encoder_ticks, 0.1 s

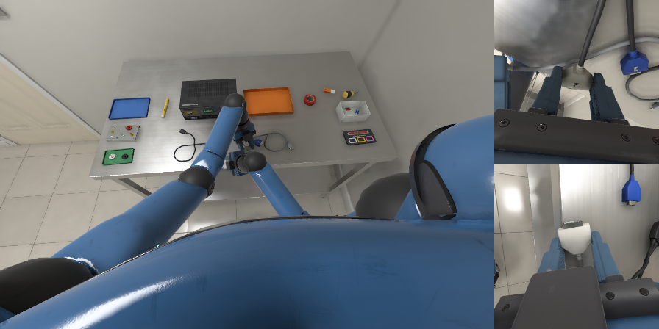R joints -23 -10 114 10 -68 -73, 451 -18 884, 47 37 -80, 87 -1 50, 38. L joints -32 37 57 15 -105 -126, 498 -109 897, -30 -11 -95, 35 -94 0, 38. Torso joints 725. Camera 90 -14 1629, 41 -10 -91, -23 -97 0
1781,1933,3341,2157,1272,1220,38,1688,2474,2691,2222,852,620,38,725

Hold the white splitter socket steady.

1784,1929,3359,2107,1225,1320,0,1688,2475,2689,2225,858,637,28,725
